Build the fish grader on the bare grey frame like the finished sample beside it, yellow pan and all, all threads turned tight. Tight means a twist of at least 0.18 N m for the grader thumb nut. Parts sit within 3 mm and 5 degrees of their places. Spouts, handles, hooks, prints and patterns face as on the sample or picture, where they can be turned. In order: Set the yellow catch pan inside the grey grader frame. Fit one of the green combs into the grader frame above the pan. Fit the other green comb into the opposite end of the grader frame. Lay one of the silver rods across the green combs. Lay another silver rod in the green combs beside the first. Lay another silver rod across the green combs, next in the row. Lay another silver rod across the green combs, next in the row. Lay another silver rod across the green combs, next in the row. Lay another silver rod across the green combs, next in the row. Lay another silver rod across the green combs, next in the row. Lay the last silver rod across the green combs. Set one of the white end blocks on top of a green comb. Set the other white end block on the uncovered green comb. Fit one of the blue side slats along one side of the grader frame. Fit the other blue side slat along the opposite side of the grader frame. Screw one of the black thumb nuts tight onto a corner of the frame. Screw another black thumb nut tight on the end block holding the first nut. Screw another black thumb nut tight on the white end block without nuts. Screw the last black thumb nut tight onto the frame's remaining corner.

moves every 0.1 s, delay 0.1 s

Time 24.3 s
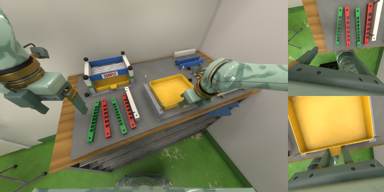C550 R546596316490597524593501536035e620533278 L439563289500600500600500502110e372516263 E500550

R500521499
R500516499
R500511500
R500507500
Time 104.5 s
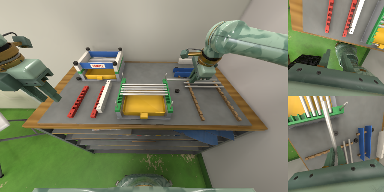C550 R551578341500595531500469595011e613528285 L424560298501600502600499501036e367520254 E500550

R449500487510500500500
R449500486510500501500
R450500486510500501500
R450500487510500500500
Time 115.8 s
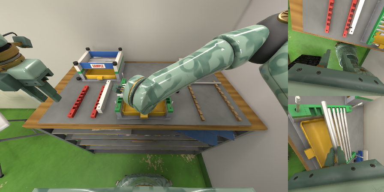C550 R499584322500577564500436577011e565519304 L424561299501600502600499501036e367520254 E500550

hold
hold
R500506499
R500511499
R500513500500500499500
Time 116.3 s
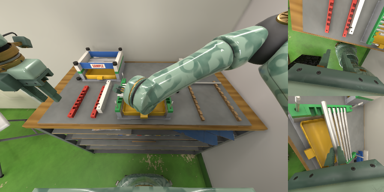C550 R499586322500577564500436577011e564521305 L424561299501600502600499501036e367520254 E500550

R500512500
R500510500
R500508499
R500507499
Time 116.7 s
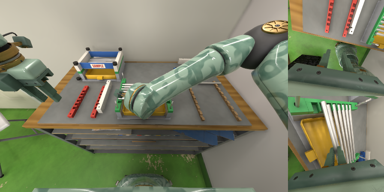C550 R498591322501577564500436577011e563524306 L424561299501600502600499501036e367520254 E500550

R500506499
R500503499
hold
hold
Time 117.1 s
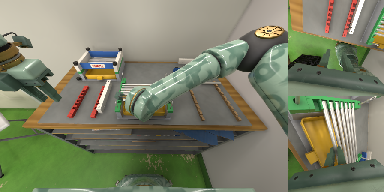C550 R498593322501577564500436577011e563526306 L424561299501600502600499501036e367520254 E500550

R501500499500500500510
R501500499500500500507
hold
R500499500
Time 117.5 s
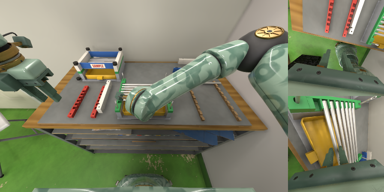C550 R499593322501577564500436577018e563526306 L424561299501600502600499501036e367520254 E500550

R500495498
R500489493
R501480493
R502472497e507482496
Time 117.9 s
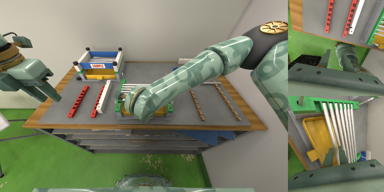C550 R499588320501577564500436577018e563521305 L424561299501600502600499501036e367520254 E500550

R510474504498500500500e519489496
R521484510496500500500e532498496
R533495516493500500500e544507494
R541501520491500500500
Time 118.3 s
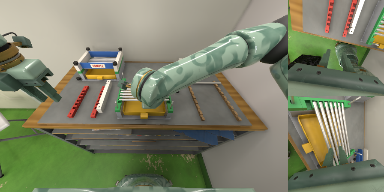C550 R507581324500581559500441581018e576520303 L424560299501600502600499501036e367520254 E500550

R546503523491500500500
R547504523491500500500
R547504523491500500500
R546503523490500500500
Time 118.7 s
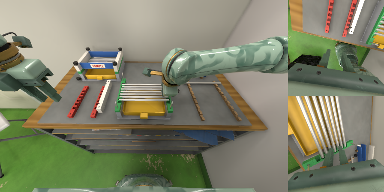C550 R527583335500588547500453588018e598526296 L424560299501600502600499501036e367520254 E500550

R547503523490501500500
R547503523491500500500
R546503523491500500503
R546503522490500499500
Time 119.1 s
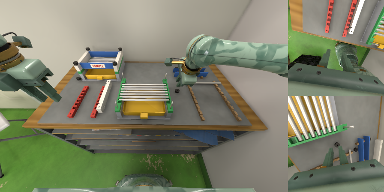C550 R547584345499594533500467594021e609530289 L424560299501600502600499501036e367520254 E500550

R547503523490500499500
R546502523491500500500
R546502522491500500500
R546502522491500500500
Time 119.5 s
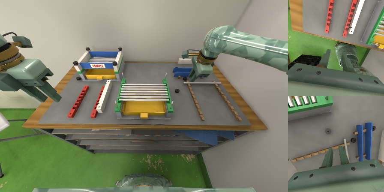C550 R567585355499598519500481598021e611532287 L424560299501600502600499501036e367520254 E500550

R546502523491500499500
R546502523491500499500
R542504521492500499500
R534506517494500499500
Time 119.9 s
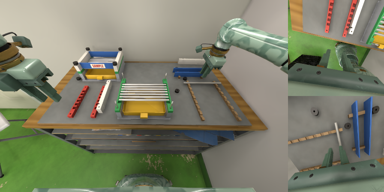C550 R587587365499600505500495600021e605534292 L424560299501600502600499501036e367520254 E500550

R523509511496500499500
R511512505498500499500
R503511502
hold
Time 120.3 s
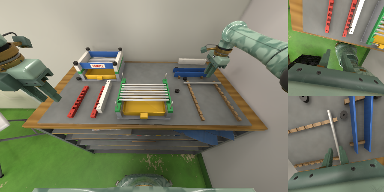C550 R593591368499600500500500600021e599537296 L424560299501600502600499501036e367520254 E500550

hold
hold
hold
hold
R500505499
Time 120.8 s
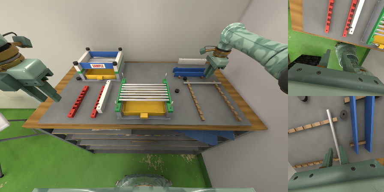C550 R593592368500600501500499600021e599537296 L424560299501600502600499501036e367520254 E500550

R500512499
R500520500
R500525500
R500524500
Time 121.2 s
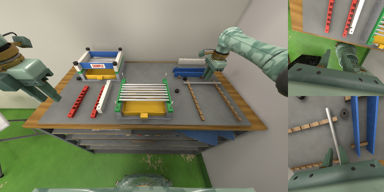C550 R593598369500600501500499600021e599541296 L424560299501600502600499501036e367520254 E500550

R499520500
R499514500
R500509500
R501505499
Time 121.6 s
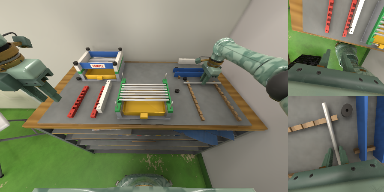C550 R593606369500600501500499600021e598545296 L424560299501600502600499501036e367520254 E500550

hold
hold
hold
R500499500500500500487
hold
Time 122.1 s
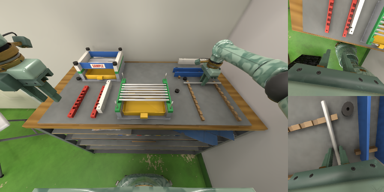C550 R593607369500600501500499600021e598545296 L424560299501600502600499501036e367520254 E500550

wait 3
R500499499500500500497
hold
hold
R500490499
R500480499e503487499
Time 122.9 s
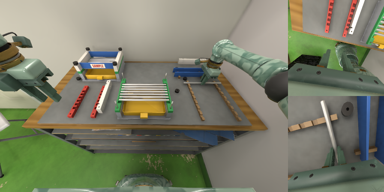C550 R593607369500600500500500600011e598544296 L424560299501600502600499501036e367520254 E500550

R500468499
R499459499
R498454499
R496454497501500500500
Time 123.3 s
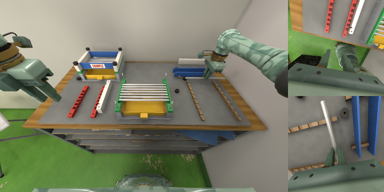C550 R593592368500600501500499600011e599536296 L424560299501600502600499501036e367520254 E500550

R489456493502500500500
R481460489504500500500
R469471484506500500500e518481484
R460483478508500501500e521487482
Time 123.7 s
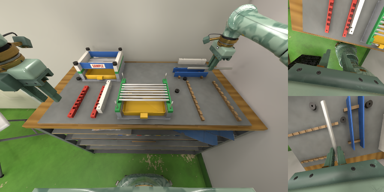C550 R587574365500600506500494600011e605528291 L424561299501600502600499501036e367520254 E500550

R454494475509500501500
R452501475509500500500
R451505475509500500500
R451506474510500501500
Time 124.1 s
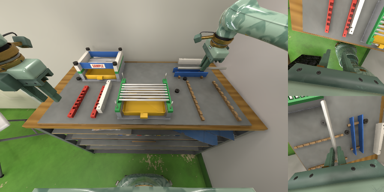C550 R567572355501598520500480598011e611526286 L424560299501600502600499501036e367520254 E500550

R451505473510499501500
R451505474510499501500
R451505474509500500500
R451504474509500500500
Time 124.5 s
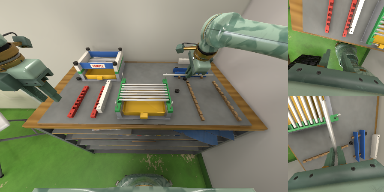C550 R547575343500594535500465594011e608525289 L424560299501600502600499501036e367520254 E500550

R452503475510500501500
R452504474510500501500
R452504474509499500500
R452504474509499500500
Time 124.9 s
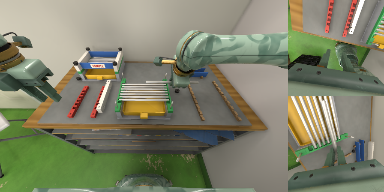C550 R526577332501588548500452588011e594521297 L424560299501600502600499501036e367520254 E500550

R452503474510500500500
R454503475510500501500
R460505478508500501500
R469508482506500500500
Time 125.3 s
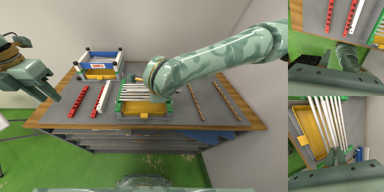C550 R506579321500580561500439580011e571515303 L424560299501600502600499501036e367520254 E500550

R481511490504500500500
R492513495
R499509498
hold
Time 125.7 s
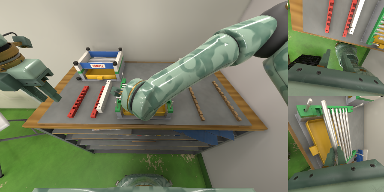C550 R499584318501576564500436576011e562516304 L424560299501600502600499501036e367520254 E500550

hold
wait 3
R500500500
hold
hold
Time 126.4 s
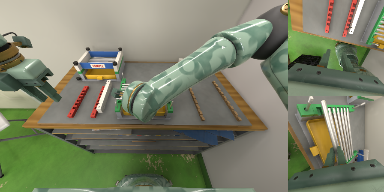C550 R499584318500577564500436577011e563516304 L424560299501600502600499501036e367520254 E500550

hold
R500505500
R500511500
R501514500
R501513501
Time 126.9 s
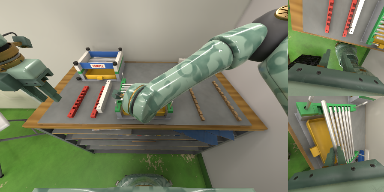C550 R499587318501577564500436577011e562519305 L424560299501600502600499501036e367520254 E500550

R500510500
R500507499
R500507499
R500506499
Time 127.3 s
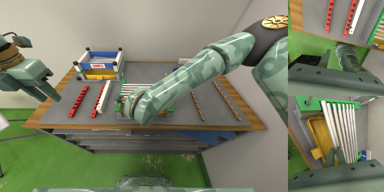C550 R499592318501577564500436577011e561522305 L424560299501600502600499501036e367520254 E500550

R500503500
hold
hold
R501500499500500500507 L502503507501500500500
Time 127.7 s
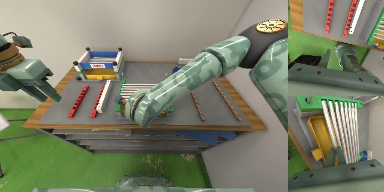C550 R499593318501577564500436577011e561523305 L424560299501600502600499501036e367520254 E500550

L504508516503500500500
R500500500 L508513527506500500500
R500498499 L511517536509501500503
R500492496 L513520543511500500500
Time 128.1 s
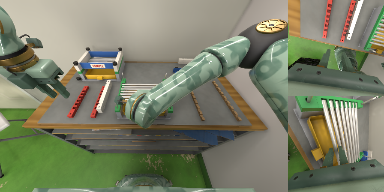C550 R499593318501577564500436577018e561523305 L427566310501600510600499501039e370521261 E500550

R500484493 L514522547512500500500
R500472494 L514522548512500500500
R503461496 L514521547512500500500
R513462496497500500500e521475491 L514521547512500499500
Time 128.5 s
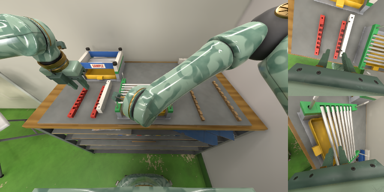C550 R499582316500577564500436577018e563513303 L433576330500597525600499501039e375525272 E500550

R524469494493500500500e535484490 L514521548512501499500
R537480492490500500500e550493489 L515521548512501500500
R547488490488500500500e558501485 L515521547512500500503
R552492488486501500500e563506480 L513519544512500500500
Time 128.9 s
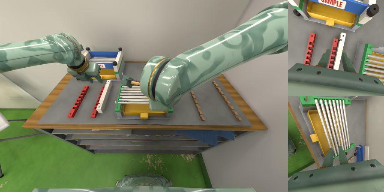C550 R514572313500584553500447584018e583509298 L438585352501591540600499501042e383531282 E500550

R552493487486501499500 L511517539510500500500
R552492487486500499500 L508512529508500500500
R552492487486500500500 L505507518506500500500
R552491487486500500500 L503503508
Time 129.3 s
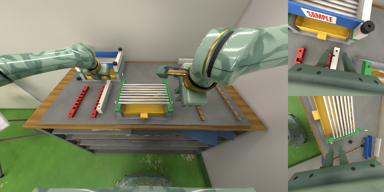C550 R536568307500594535500465594018e608513284 L442591365500587550600500501042e389536288 E500550

R552492487485500499500
R552492487485500499500 L500499500
R552491487486501500500
R549492488487501500500
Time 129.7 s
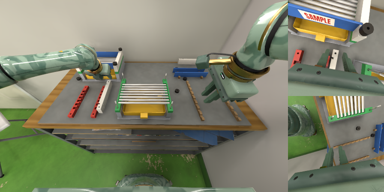C550 R558564302499599515500485599018e625518267 L442592365500586551600499501042e389537288 E500550

R544493489488500499500
R532495492491500499500
R521497495494500499500
R511499498496500499500
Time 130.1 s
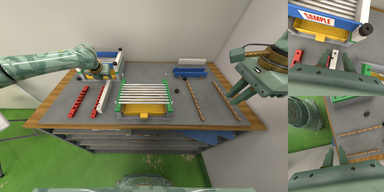C550 R572562299499600502499498600018e631522257 L442591365500586551600499501042e389537288 E500550

hold
hold
R500499499
hold
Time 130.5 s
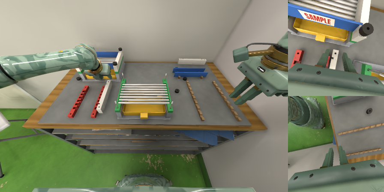C550 R573562299500600500500500600018e631522257 L442591365500586551600499501042e389537288 E500550

L500501500
L500507500
L500515500500500499500
L500523500
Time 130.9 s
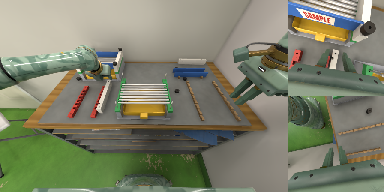C550 R573562298500600500500500600018e631522257 L442595366501586551600499501042e389539288 E500550

L500525500
L501521499
L500514499
L500506499
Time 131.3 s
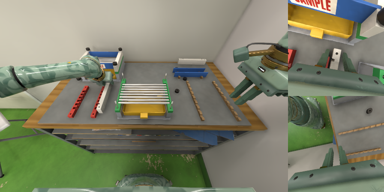C550 R573562298500600500500500600018e631522257 L442604366501586551600499501042e390543289 E500550

L500502499
hold
hold
L500499500500500500470
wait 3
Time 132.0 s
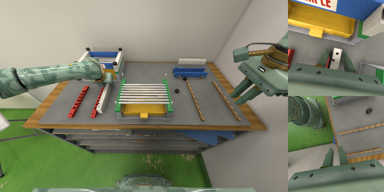C550 R573562298500600500500500600018e631522257 L442605366501586551600499501042e390544289 E500550

hold
hold
hold
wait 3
L500491499
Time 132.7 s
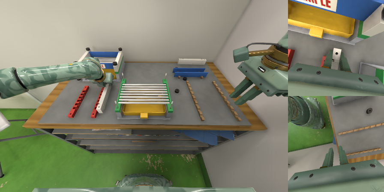C550 R573562298500600500500500600018e631522257 L442605366501586551600499501021e390544289 E500550

L500481499
L500470499
L500461500e498478499
L500457500500500501500
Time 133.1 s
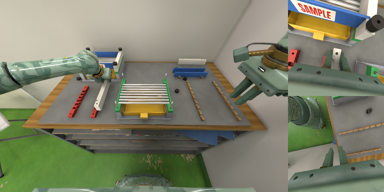C550 R573562298500600500500500600018e631522257 L442593366501586551600498501021e389538288 E500550

L500456499
L501456499
L503456499
L511458499
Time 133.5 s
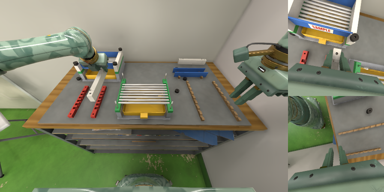C550 R573562298500600500500500600018e631522257 L443574365501586552600499500021e389528288 E500550

L520461498
L532470497
L542480495
L548492495
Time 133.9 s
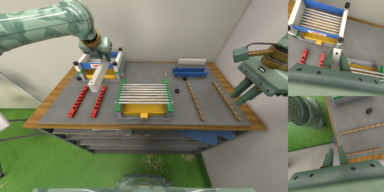C550 R573562298500600500500500600018e631522257 L456561364501586551600499501021e398520292 E500550

L551500495
L553505494
L552505494e541492514
L552505494
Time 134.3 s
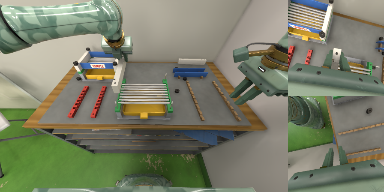C550 R573561298500600500500500600018e631522257 L481562361500586551600499501021e415516299 E500550

L552504494
L552504494
L552505494
L552505494
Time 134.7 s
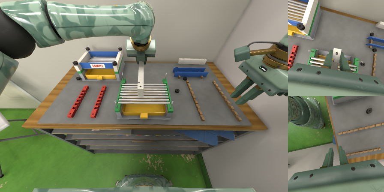C550 R573561298500600500500500600018e631522257 L502564359500586551600499501021e435516303 E500550

L552505494
L549504495
L543504495
L532503496
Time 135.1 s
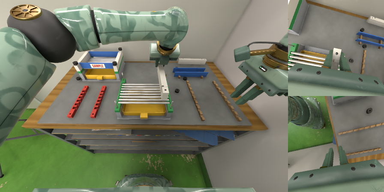C550 R573561298500600500500500600018e631522257 L523566357500586551600499501021e456518302 E500550

L520501498
L508500499
L502499499
hold
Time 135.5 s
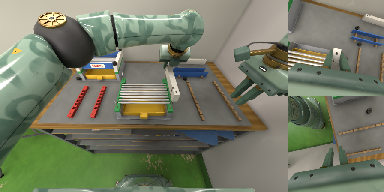C550 R573561298500600500500500600018e631522257 L528567357501586551600499501021e461520301 E500550

hold
hold
L500506500499500500500
L500513500
L500513500499500501500
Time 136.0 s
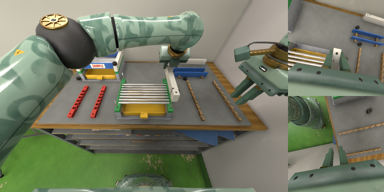C550 R573561298500600500500500600018e631522257 L528570357501586550600499501021e461521301 E500550

L500509500
L500506499
L500505499
L500503499
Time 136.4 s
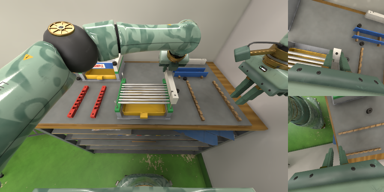C550 R573561298500600500500500600018e631522257 L528573357500587550600500501021e462523301 E500550

hold
hold
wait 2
L499507499
L499515499
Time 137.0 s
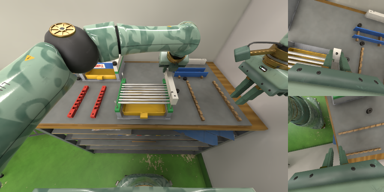C550 R573561298500600500500500600018e631522257 L529574357500587550600500501021e462524301 E500550

L500520500
L500521500
L500517499
L501510499
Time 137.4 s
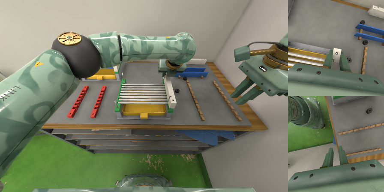C550 R573561298500600500500500600018e631522257 L528583357500587550600500501021e462529302 E500550

L501504499
hold
hold
R494500500 L500500499500500500515
